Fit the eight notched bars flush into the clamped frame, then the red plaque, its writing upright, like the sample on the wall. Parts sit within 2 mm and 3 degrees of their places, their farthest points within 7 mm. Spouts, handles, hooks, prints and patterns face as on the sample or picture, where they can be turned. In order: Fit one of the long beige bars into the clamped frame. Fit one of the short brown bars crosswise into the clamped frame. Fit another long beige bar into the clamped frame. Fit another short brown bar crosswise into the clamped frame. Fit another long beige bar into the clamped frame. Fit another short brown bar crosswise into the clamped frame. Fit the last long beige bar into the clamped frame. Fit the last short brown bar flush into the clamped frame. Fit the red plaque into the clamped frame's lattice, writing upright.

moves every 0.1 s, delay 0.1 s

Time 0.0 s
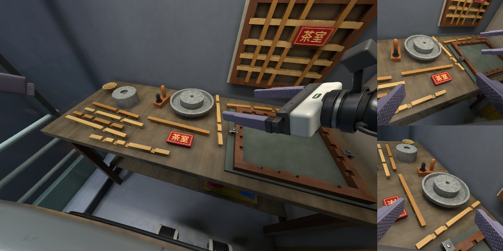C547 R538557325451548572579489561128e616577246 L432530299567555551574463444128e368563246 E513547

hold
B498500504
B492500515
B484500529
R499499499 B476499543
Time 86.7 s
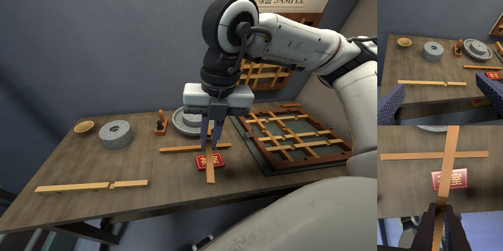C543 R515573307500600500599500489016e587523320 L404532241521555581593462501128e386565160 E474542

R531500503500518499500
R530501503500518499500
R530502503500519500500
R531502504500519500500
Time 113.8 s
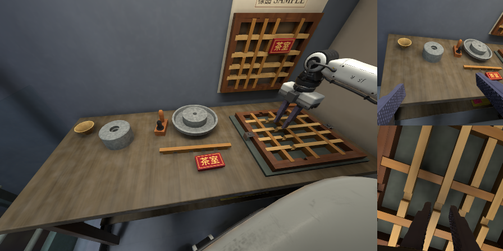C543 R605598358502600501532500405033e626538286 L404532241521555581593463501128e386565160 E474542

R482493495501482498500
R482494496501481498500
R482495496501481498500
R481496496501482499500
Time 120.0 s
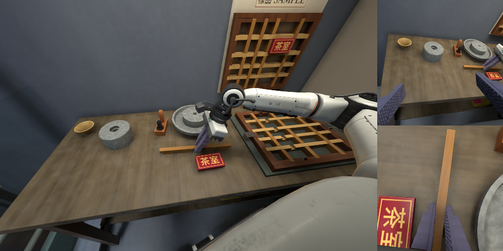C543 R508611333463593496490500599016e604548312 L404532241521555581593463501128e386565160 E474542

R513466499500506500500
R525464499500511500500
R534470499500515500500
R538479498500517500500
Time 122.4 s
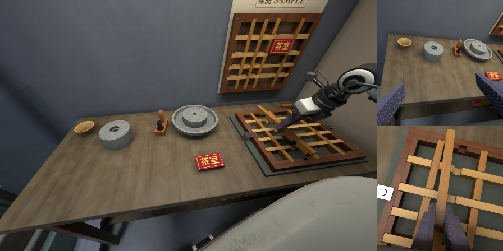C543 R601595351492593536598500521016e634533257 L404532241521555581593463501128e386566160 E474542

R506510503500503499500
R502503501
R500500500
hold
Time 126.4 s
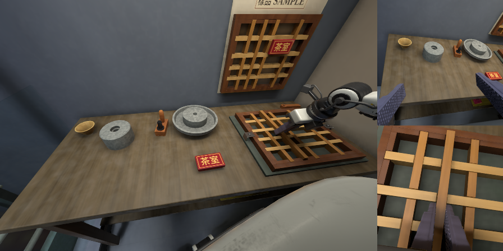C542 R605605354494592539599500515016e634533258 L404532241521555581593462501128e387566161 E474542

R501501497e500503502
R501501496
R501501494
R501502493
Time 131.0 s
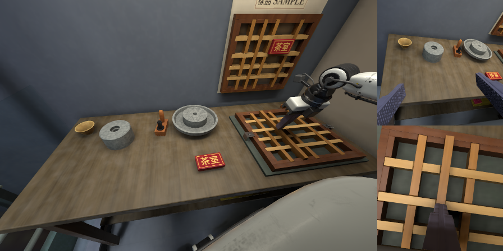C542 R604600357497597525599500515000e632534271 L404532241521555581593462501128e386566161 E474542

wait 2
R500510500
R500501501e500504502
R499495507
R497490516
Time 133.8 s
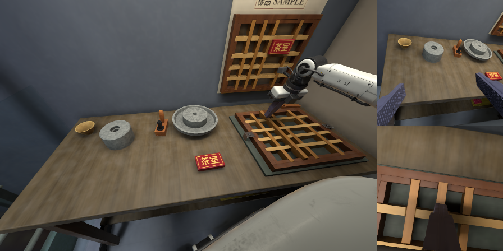C542 R601601380497597525599500515000e624539291 L404532241521555581593462501128e386566161 E474542

hold
hold
R500510500
R500502499
R500495495
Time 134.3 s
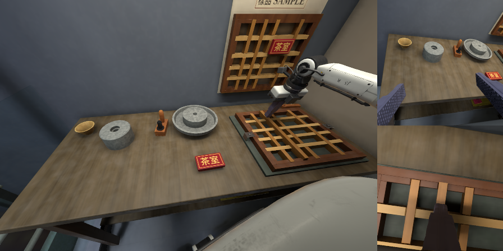C543 R601600379497597524599500515000e624539291 L404532241521555581593462501128e386566160 E474542

R501490490
R503489483
R503494477
R503498475
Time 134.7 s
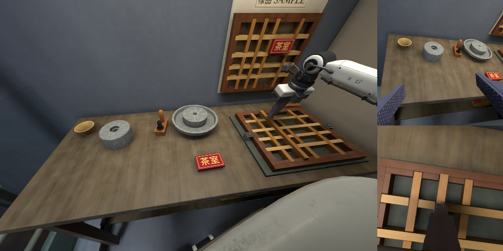C543 R601597373497597524599500515000e625538287 L404532241521555581593463501128e386565160 E474542

R503500475
R503503479
R503506484e505500487
R502505491
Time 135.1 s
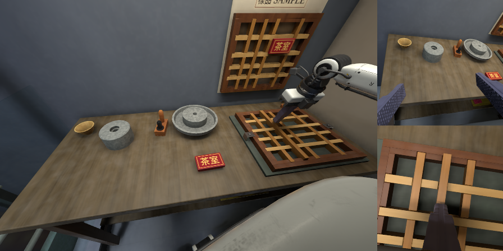C543 R603597363497597524599500515000e630535277 L404532241521555581593463501128e386565160 E474542

R500501498
hold
hold
R500504500
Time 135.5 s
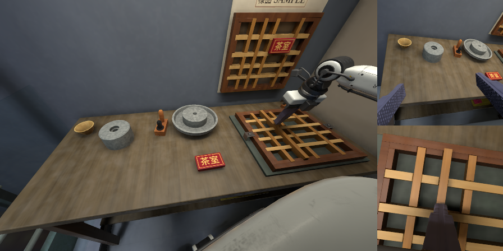C543 R603598362497597524599500515000e630536275 L404532241521555581593463501128e386565160 E474542

R500507500
R501508500
R501508500
R500507500
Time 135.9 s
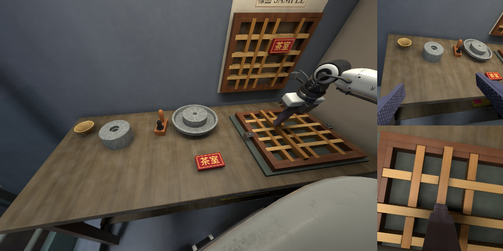C543 R603600362497597524599500515000e630536275 L404532241521555581593463501128e386565160 E474542

R500510500
R500511500
R500513500
R500514500
R500516500
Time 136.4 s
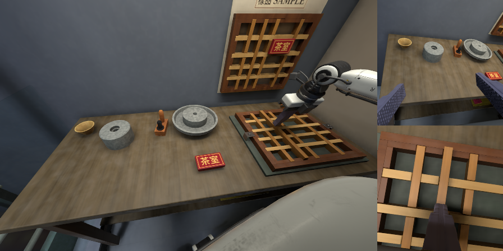C542 R603600363497597525599500515000e631535276 L404532241521555581593462501128e386565161 E474542

R500517500
R500519500
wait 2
R501518498
R501517497
R501515495
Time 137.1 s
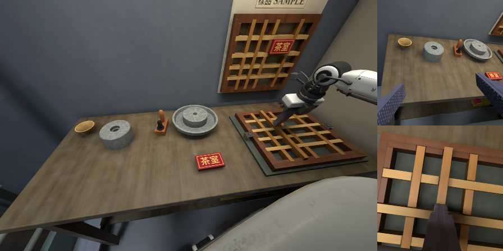C542 R603600363497597525599500515000e631535275 L404532241521555581593462501128e386565161 E474542

R501515494
R501514493
R501514492
hold
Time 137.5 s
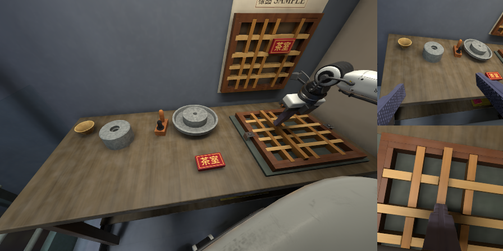C543 R603600362496596527599500515000e631535274 L404532241521555581593462501128e386565160 E474542

hold
R501513491
R502512490
R502511490
R502510489
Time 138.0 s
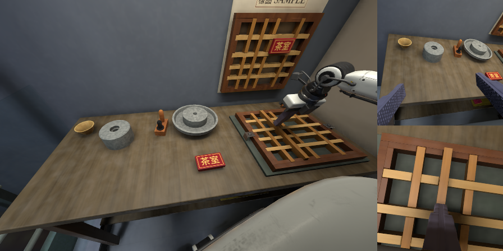C543 R603600362496596528599500515000e631535273 L404532241521555581593462501128e386565160 E474542

R502509490
R502508491
hold
hold
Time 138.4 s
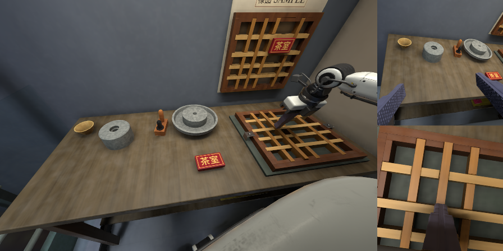C543 R603602359496597525599500515000e631534272 L404532241521555581593463501128e386565160 E474542

hold
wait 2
R499501500
hold
hold
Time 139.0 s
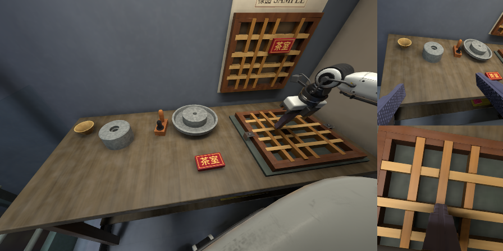C543 R604602359497597524599500515000e631535272 L404532241521555581593463501128e386565160 E474542

R499503500
R499506500
R499507500
R499508500
R499509500
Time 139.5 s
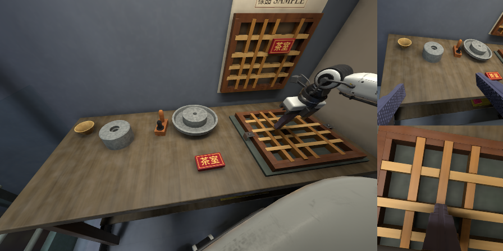C543 R604602359497597524599499515000e631535273 L404532241521555581593463501128e386565160 E474542

R499509500
R499508500
R499509500
R499511500
R499512500
hold
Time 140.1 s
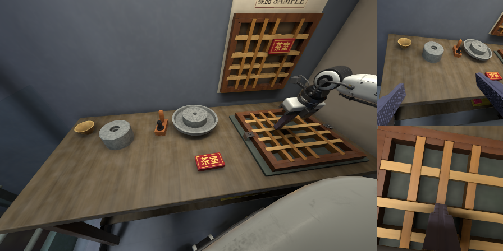C542 R604603359497597525599500515000e631534273 L404532241521555581593462501128e386565161 E474542

hold
R499506500
R499500500499500500540
R497488499500500500540
R494475497500500500540
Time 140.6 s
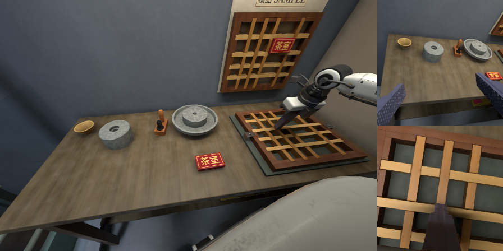C543 R603602359497597523599500515000e631534272 L404532241521555581593463501128e386565160 E474542

R483469490500500500540
R470472483500500500540e501504499
R462479478500500500540e500502500
R457485476500499500540e499500504
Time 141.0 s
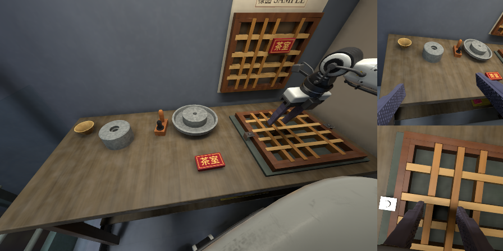C543 R594590353497597524599499515068e631535272 L404532241521555581593463501128e386565160 E474542

R455491474500499500540e498502507
R454494474500499501530
R454496474
R453499474
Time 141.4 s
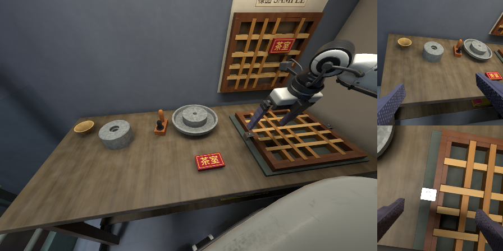C543 R574586342497597525599499516128e631535274 L404532241521555581593463501128e386565160 E474542

R453501475
R453502475500499500500
R454503475
R454505475
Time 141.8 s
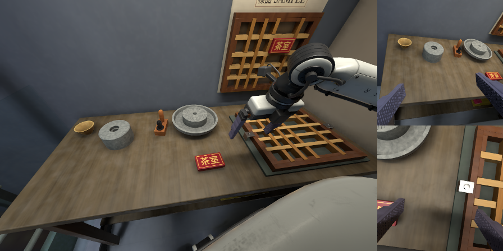C543 R556586332497597525599499516128e625537287 L404532241521555581593463501128e386565160 E474542

R454508475e469505543 Le500500501
R454510476500499501500
R455513478
R458517480
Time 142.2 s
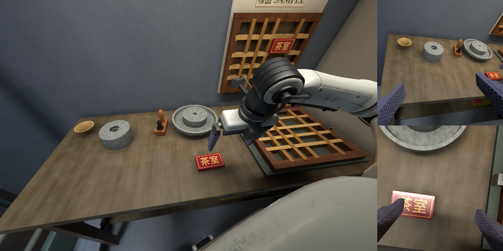C543 R533590320496597526598499518128e611540306 L404532241521555581593463502128e386565160 E474542

R468520486
R479520493
R490513497
hold
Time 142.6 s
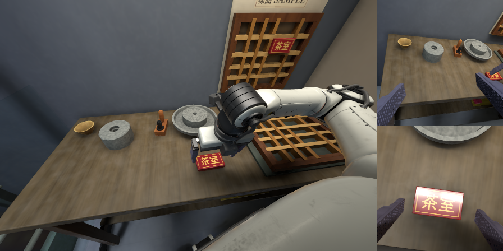C543 R521598314496597525598499517128e594545319 L404532241521555581593463501128e386565160 E474542

hold
hold
hold
hold
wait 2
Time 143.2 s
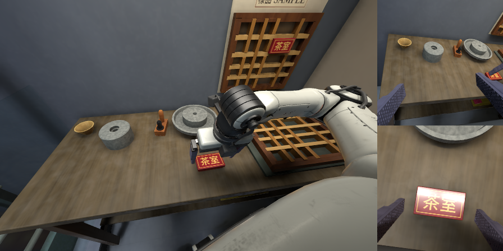C543 R520598314496597525598500518128e594546319 L404532241521555581593463501128e386565160 E474542

R500512504
R500523507
R499525507
R499520505
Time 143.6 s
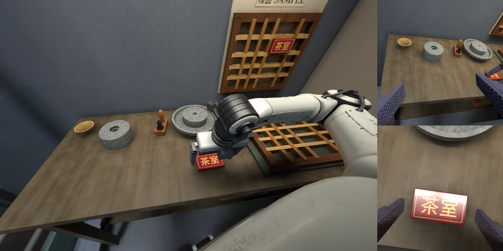C543 R520605316496597525598499517128e595548318 L404532241521555581593463501128e386565160 E474542

R499511503
hold
R500500500
R500500500500500500460
R500500500500500500460
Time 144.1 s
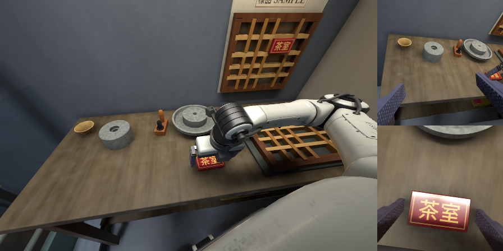C543 R520609317496597525598499518128e596551317 L404532241521555581593463501128e386565160 E474542

R500500500500500500460
hold
R500500500500500500460
R500500500500500500460
R500500500500500500490
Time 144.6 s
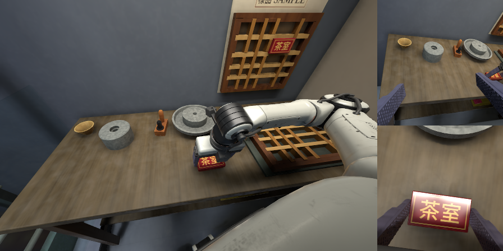C543 R520609317496597525598500518104e596551317 L404532241521555581593463501128e386565160 E474542

R500500500500500500490
R500500500500500500490
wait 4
R500487500
R502474501
R512467506
R525466513
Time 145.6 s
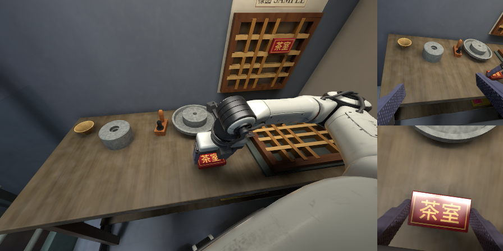C543 R521603317496597525598500518104e596548317 L404532241521555581593463501128e386565160 E474542

R536471518
R542478520
R544484522
R545487523
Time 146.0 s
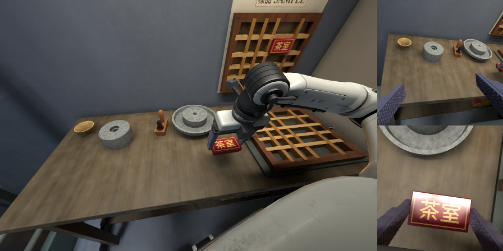C543 R535591325496597525598500518104e611541306 L404532241521555581593463501128e386565160 E474542

R546490523
R546492523500501500500
R546494523
R547495523
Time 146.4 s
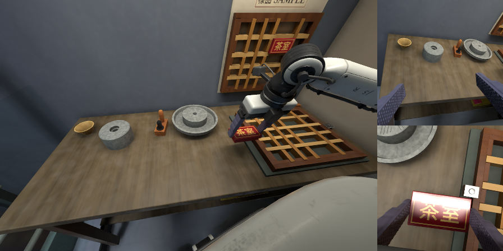C543 R555586335495597525599500517104e625537288 L404532241521555581593462501128e386565160 E474542

R547497523501501499500e512498474
R547498523
R547499523
R547500523
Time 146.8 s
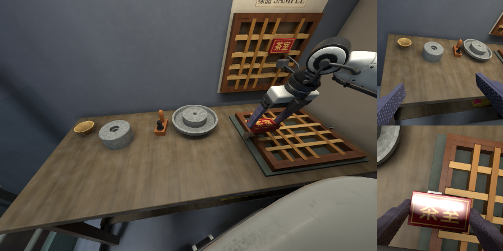C543 R576584345496597525599500516104e630536276 L404532241521555581593463501128e386565160 E474542

R547501523
R547503523
R547504523500501499500
R546505523
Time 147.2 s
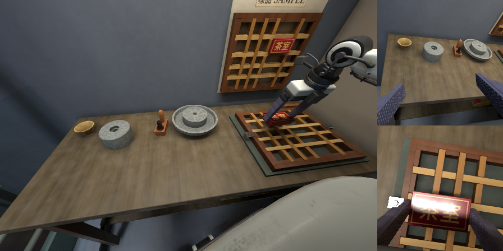C543 R597585355495597525599500516104e631535272 L404532241521555581593463501128e386565160 E474542

R545507523e498504508
R545510523e497505510
R542514522
R537517519501501499500
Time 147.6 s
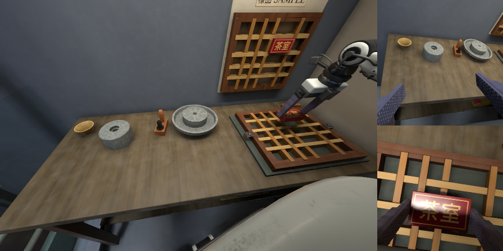C543 R617588366496597524599501516104e630536276 L404532241521555581593463501128e386565160 E474542

R525518513
R514516508
R505511504
hold
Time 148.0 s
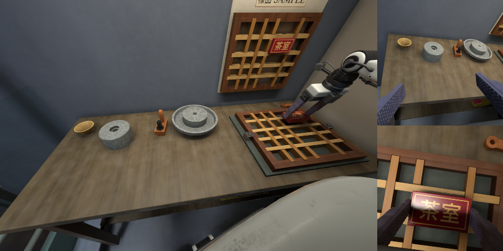C543 R629596371496597525599500515104e629536280 L404532241521555581593463501128e386565160 E474542

hold
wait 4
R499499500
hold
hold
